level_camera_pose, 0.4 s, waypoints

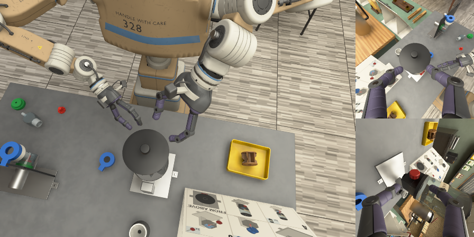R -127 730 270, 64 47 -61, 54 -84 -9, 62, tips 0 -40 146, 0 39 147. L -12 502 182, -50 79 -37, -58 2 81, 50, tips 0 34 146, 0 -33 146. Base. Camera 1740, 3 93 37, 100 -3 0
R468682318564547439554416491062t500500500i500500500 L497625296450579463442502581050t500500500i500500500 B500500500

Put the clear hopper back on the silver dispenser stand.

done
